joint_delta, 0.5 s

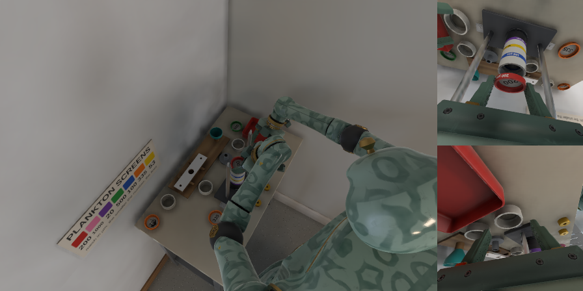R joints 55 25 -49 47 110 -91 -64, 557 -207 52, -5 53 -85, -99 -10 0, 75. L joints 50 -9 -62 84 57 -142 138, 488 -46 175, 48 22 -85, -41 91 0, 57. Torso joints 346. Base. Camera 116 291 1051, 46 -30 -83, -57 -82 -1

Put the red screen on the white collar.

R501463507417482526436500 L502509476481477553484495 B500500500
